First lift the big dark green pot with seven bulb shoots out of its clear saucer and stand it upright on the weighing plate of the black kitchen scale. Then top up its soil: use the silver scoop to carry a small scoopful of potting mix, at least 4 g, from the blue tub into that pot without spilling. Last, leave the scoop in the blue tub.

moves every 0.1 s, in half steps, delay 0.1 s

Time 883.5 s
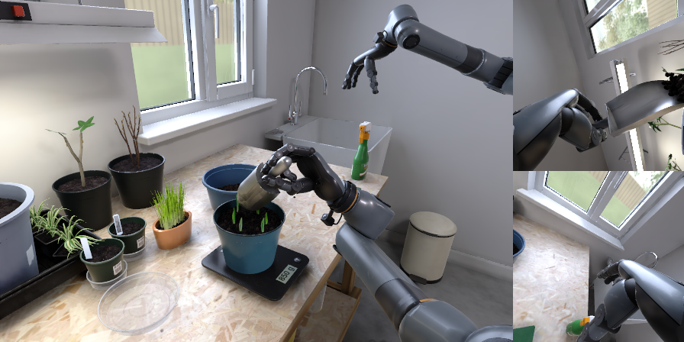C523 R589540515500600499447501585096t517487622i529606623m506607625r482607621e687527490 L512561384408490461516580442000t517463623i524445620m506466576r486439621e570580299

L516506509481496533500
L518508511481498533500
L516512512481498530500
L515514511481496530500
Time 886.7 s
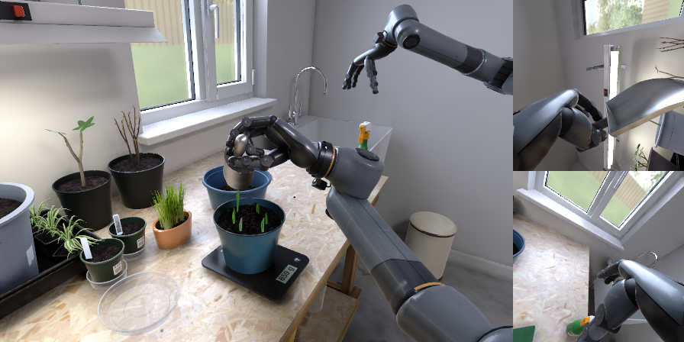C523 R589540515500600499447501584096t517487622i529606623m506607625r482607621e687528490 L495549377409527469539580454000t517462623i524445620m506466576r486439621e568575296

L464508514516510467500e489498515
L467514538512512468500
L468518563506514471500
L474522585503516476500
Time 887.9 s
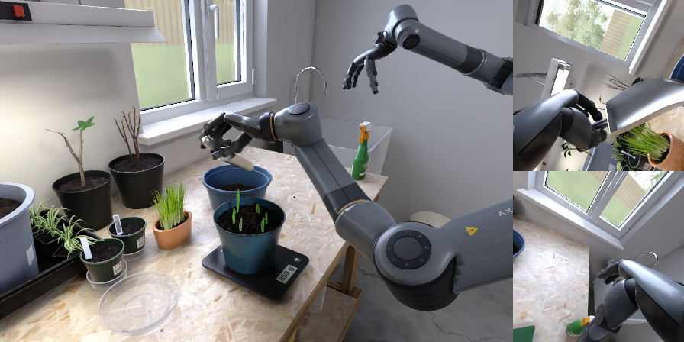C523 R589540515500600499447500585096t517487622i529606623m506607625r482607621e687528490 L480566431430571495559553439000t517462623i524445620m506466576r486439621e558569337

L490530606496516487500m500499501r500501500
L493538600495514488500m500498501
L495548588495512491500t501493498m500497502
L499554562495508494500t500493498m500497504r500502499
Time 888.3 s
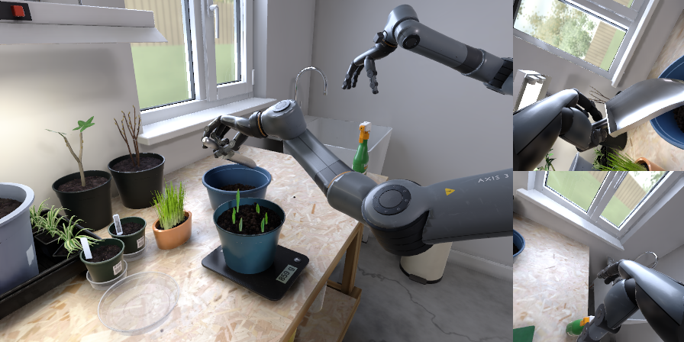C523 R589540515500600499447500585096t517487622i529606623m506607625r482607621e687528490 L478573450436577498558546433000t517462623i524445620m506465575r486439621e559564352

L502558536493502498500m500497505
L503560519494500503500m500498506r500504498
L505558512493500504500
L507556507493500504500
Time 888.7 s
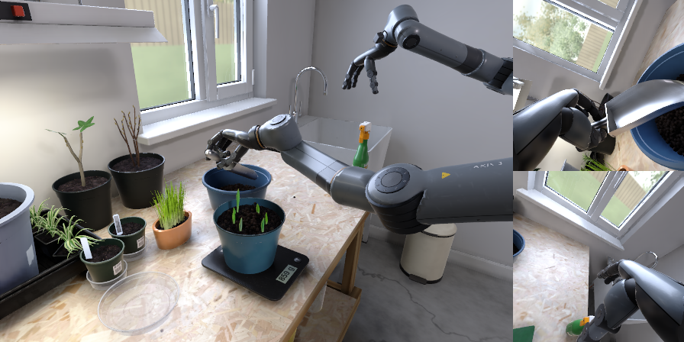C523 R589540515500600499447500585096t517487622i529606623m506607625r482607621e687528490 L479587458437577494557542429000t516462623i524445620m506464576r486438621e565562364

L505554509494498503500
L505554509494498503500
L507548510494500503500
L504530504
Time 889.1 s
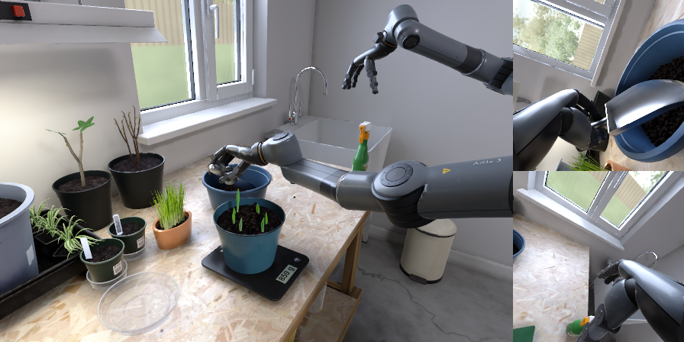C523 R589540515500600499447500584096t517487622i529606623m506607625r482607621e687528490 L480598459435576490557540428000t516462623i524445620m506464576r486438621e568562368

hold
hold
hold
hold
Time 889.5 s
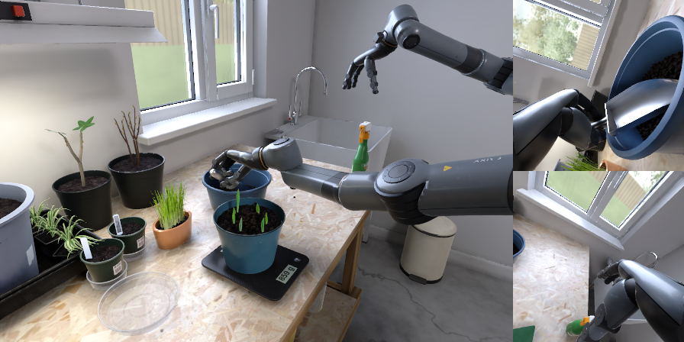C523 R589540515500600499447500585096t517487622i529606623m506607625r482607621e687528490 L480600460435575490557539428000t516462623i524445620m506464576r486438621e570562370

hold
hold
hold
hold
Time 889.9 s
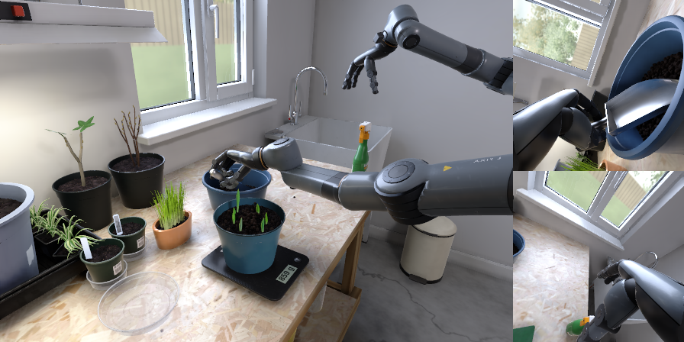C523 R589540515500600499447501585096t517487622i529606623m506607625r482607621e687528490 L480600460435575490557539428000t516462623i524445620m506464576r486438621e570562370

hold
hold
hold
hold
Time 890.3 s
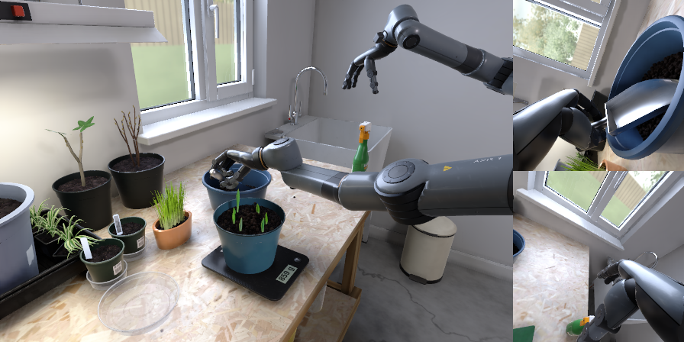C523 R589540515500600499447501585096t517487622i529606623m506607625r482607621e687528490 L480600460435575490557539428000t516462623i524445620m506464576r486438621e570562370

hold
hold
hold
hold
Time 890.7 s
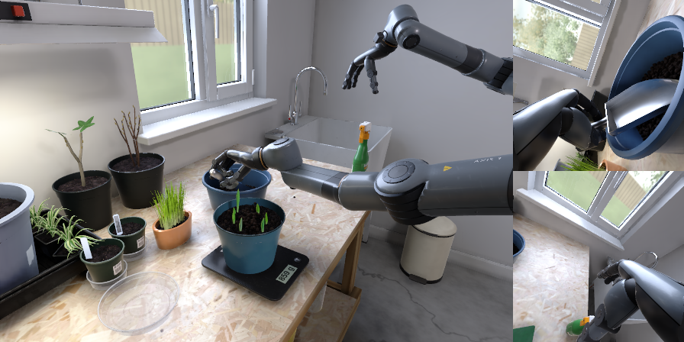C523 R589540515500600499447501585096t517487622i529606623m506607625r482607621e687528490 L480600460435575490557539428000t516462623i524445620m506464576r486438621e570562370

hold
hold
hold
hold
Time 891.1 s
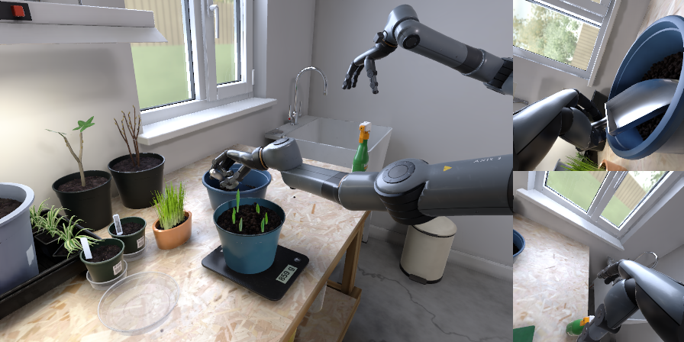C523 R589540515500600499447501585096t517487622i529606623m506607625r482607621e687528490 L480600460435575490557539428000t516462623i524445620m506464576r486438621e570562370

hold
hold
hold
hold
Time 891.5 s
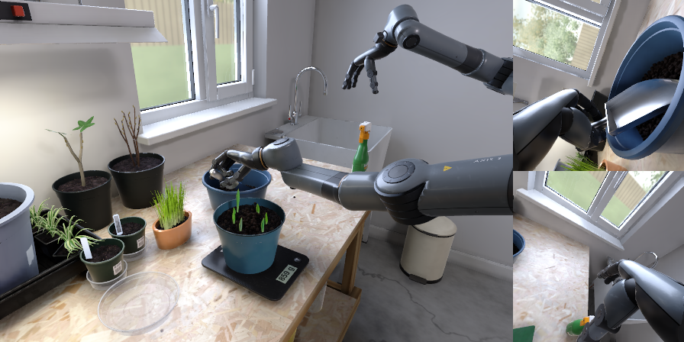C523 R589540515500600499447501585096t517487622i529606623m506607625r482607621e687528490 L480600460435575490557539428000t516462623i524445620m506464576r486438621e570562370

hold
hold
hold
hold
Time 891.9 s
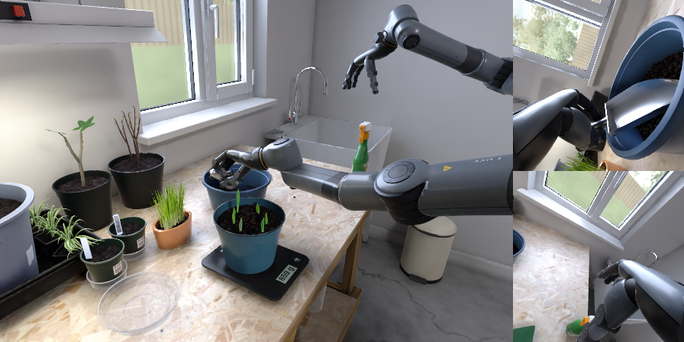C523 R589540515500600499447501585096t517487622i529606623m506607625r482607621e687528490 L480600460435575490557539428000t516462623i524445620m506464576r486438621e570562370

hold
hold
hold
hold
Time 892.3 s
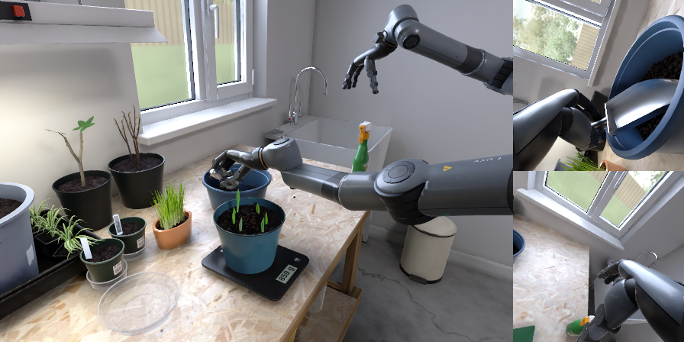C523 R589540515500600499447501585096t517487622i529606623m506607625r482607621e687528490 L480600460435575490557539428000t516462623i524445620m506464576r486438621e570562370

hold
hold
hold
Lt501504500i500496501m500501500r500496500
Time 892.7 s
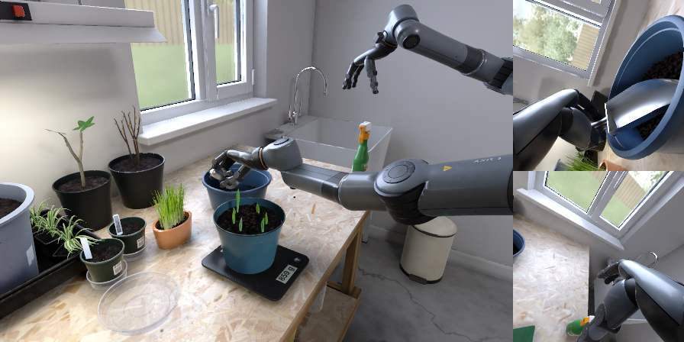C523 R589540515500600499447501585096t517487622i529606623m506607625r482607621e687528490 L480600460435575490557539428000t516462623i524445620m506464576r486438621e570562370

Lt503512500i501494500m500502500r499492500
Lt504512499m500503500r499493499
Lt504514499i501494499r499493500
Lt502511500i501494499m500499500r499491500
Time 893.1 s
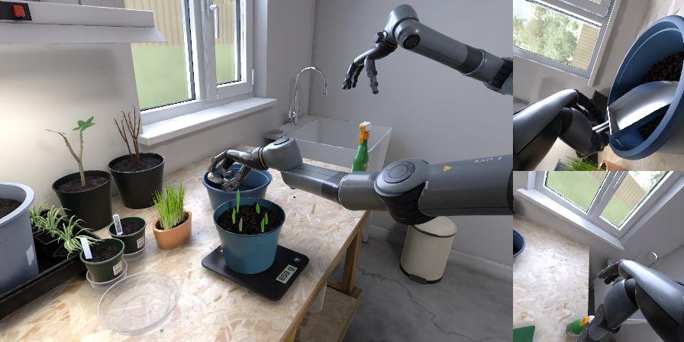C523 R589540515500600499447500585096t517487622i529606623m506607625r482607621e687528490 L480600460435575490557539428003t519473622i525439620m506467576r485430621e570562370

Lt499506501i501493500r499490501
Lt498491500i501492500
Lt496488500i501491501
Lt495488500i501491501
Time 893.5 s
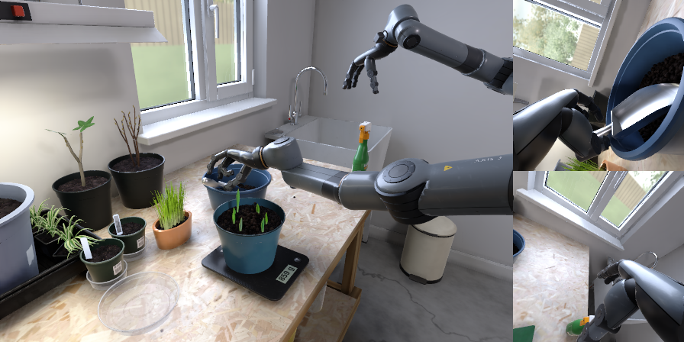C523 R589540515500600499447500585096t517487622i529606623m506607625r482607621e687528490 L480600460435575490557539428008t518473622i526431620m506465576r485421622e570562370

Lt499496501i500494502r500499500
Lt501502501i500499502r500499499
Lt502505501i500502502r500499499
Li500502502
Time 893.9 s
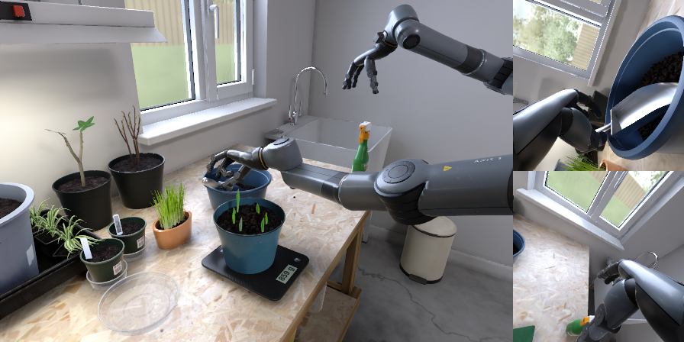C523 R589540515500600499447500585096t517487622i529606623m506607625r482607621e687528490 L480600460435575490557539428006t516468623i526424623m506465576r484420621e570562370

Li500500501r500499500
Li500498501
Lt500501500i500498501
hold
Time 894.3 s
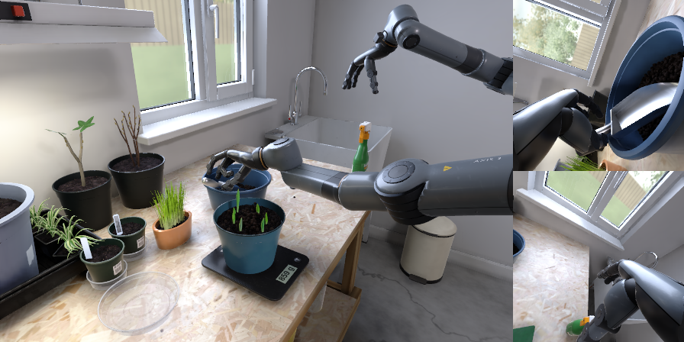C523 R589540515500600499447501585096t517487622i529606623m506607625r482607621e687528490 L480600460435575490557539428009t516470623i526424624m506465576r484419621e570562370

hold
hold
hold
hold
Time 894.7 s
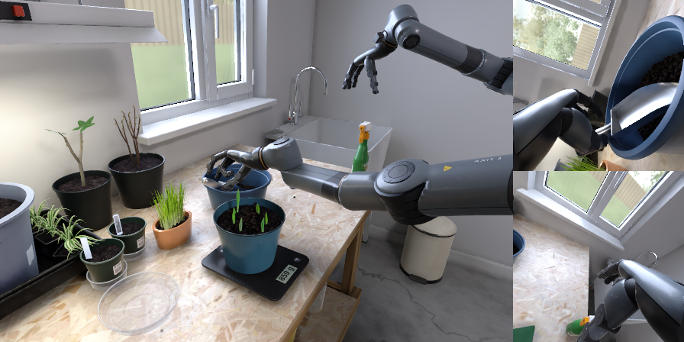C523 R589540515500600499447501585096t517487622i529606623m506607625r482607621e687528490 L480600460435575490557539428010t516470623i526423625m506465576r484419621e570562370

hold
hold
hold
hold
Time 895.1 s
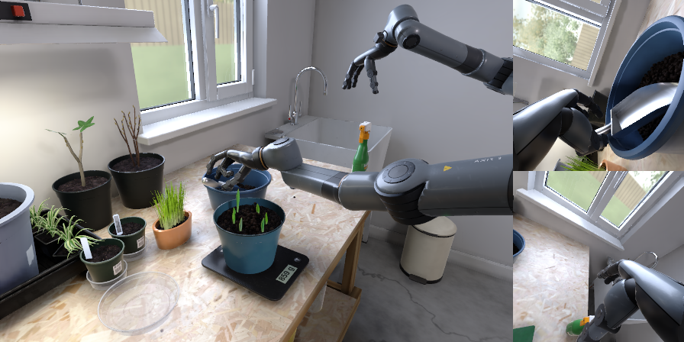C523 R589540515500600499447501585096t517487622i529606623m506607625r482607621e687528490 L480600460435575490557539428010t516470623i526423625m506465576r484419621e570562370

L510478502
L521454503
L528436499e476504468
L533428495e476502468
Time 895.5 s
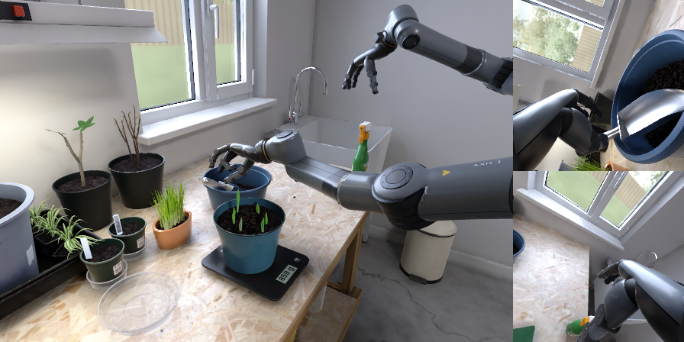C523 R589540515500600499447501585096t517487622i529606623m506607625r482607621e687528490 L483594460435575490557539428010t516471623i526423625m506465577r484419621e569563368

L538420485e478504463
L541418474e478506461
L542416465
L542418465
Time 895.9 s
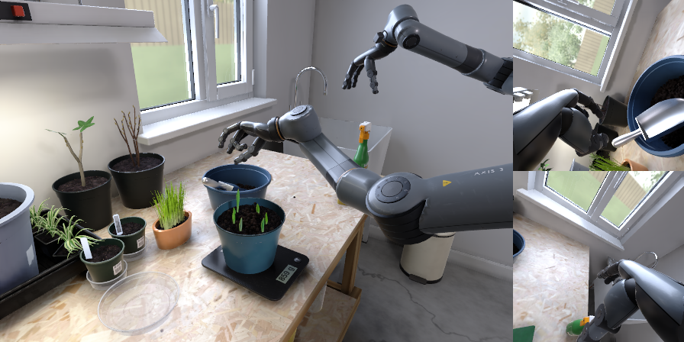C523 R589540515500600499447501584096t517487622i529606623m506607625r482607621e687528490 L491576456435575491556540427010t516471623i526423625m506465577r484419621e563564359

L534430472
L525448477
L513472488
hold
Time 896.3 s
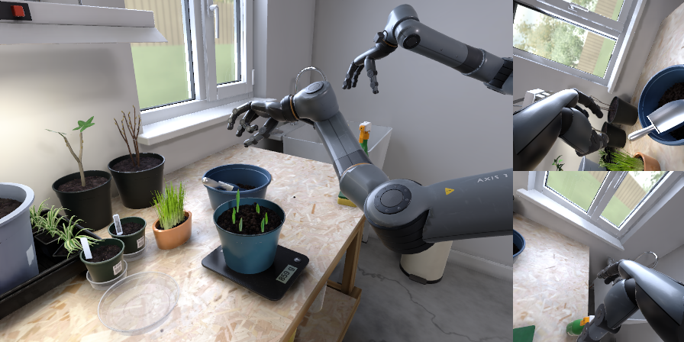C523 R589540515500600499447501584096t517487622i529606623m506607625r482607621e687528490 L498563450435575490556540428010t516471623i526423625m506465577r484419621e561565354

hold
hold
hold
hold
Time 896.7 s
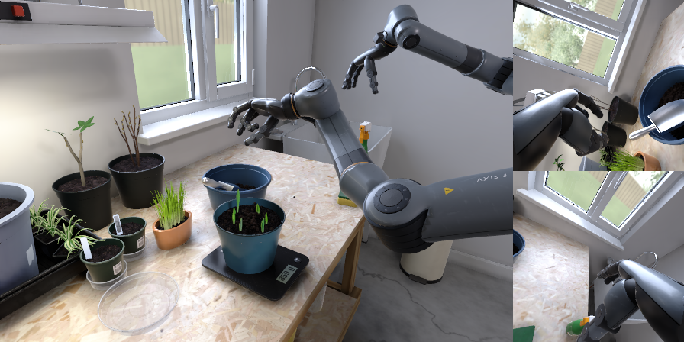C523 R589540515500600499447501585096t517487622i529606623m506607625r482607621e687528490 L498563450435575490557539428010t516471623i526423625m506465577r484419621e561564354

hold
hold
hold
hold
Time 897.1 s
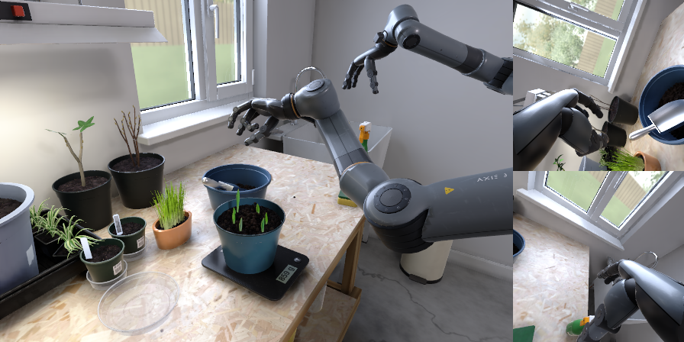C523 R589540515500600499447501585096t517487622i529606623m506607625r482607621e687528490 L498563450435575490557539428010t516471623i526423625m506465577r484419621e561564354

hold
hold
hold
hold
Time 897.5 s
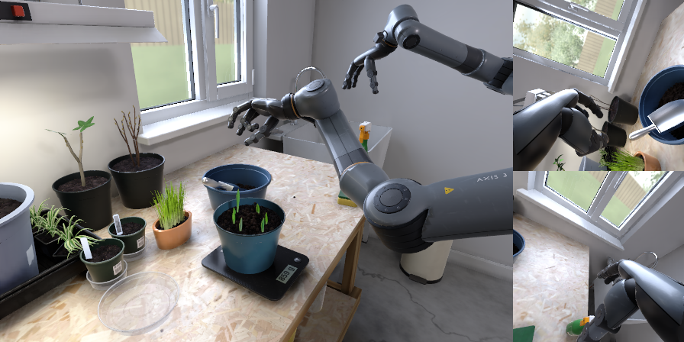C523 R589540515500600499447501585096t517487622i529606623m506607625r482607621e687528490 L498563450435575490557539428010t516471623i526423625m506465577r484419621e561564354

done
